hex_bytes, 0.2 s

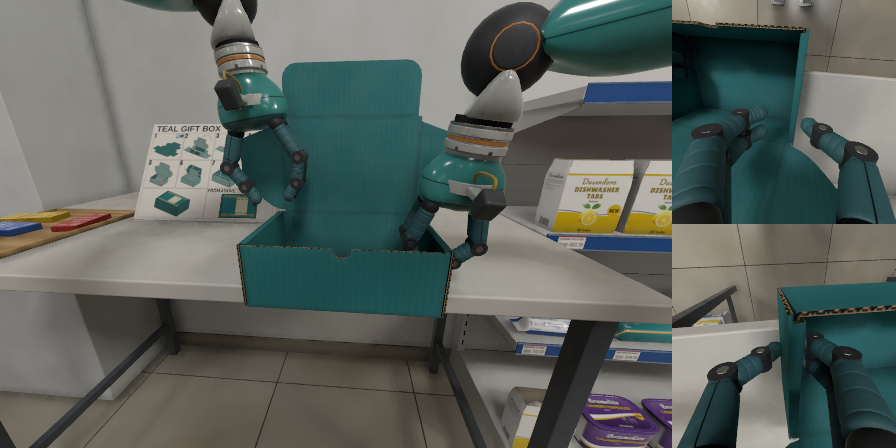R 129 153 297, -10 98 16, -99 -12 7, 5, tips 0 -10 144, 12 13 146, -12 13 146. L -92 64 358, 16 99 0, -99 16 6, 36, tips 0 28 146, 12 -26 147, -12 -26 147. Base. Head 5 18. Camera 192, 0 30 95, 100 0 0

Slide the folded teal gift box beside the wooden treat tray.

800800800800800800FFF80080080080080080080080080080785A8B467A80E824B63800800800800800800800800800800800800800800
